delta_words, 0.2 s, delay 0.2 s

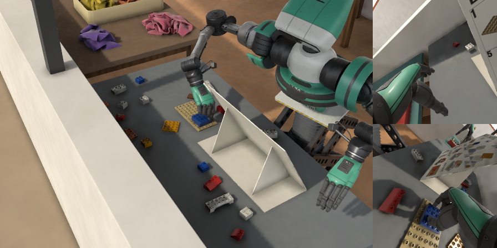R 90 1149 1482, 0 100 1, 53 1 -85, 17, tips 15 24 124, 15 68 125, 7 44 70, -10 41 62, -22 40 56. L 454 1042 943, 0 100 -1, 72 0 70, 96, tips 15 12 123, 21 -106 124, 4 -106 125, -13 -107 122, -28 -104 102. Base. Camera 1189, 0 63 78, 100 0 0

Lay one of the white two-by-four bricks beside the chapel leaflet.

R right 1 up 7 away 1 open 5t500498500i500503500m500500503r500500503l500500503 L right 0 B500500500
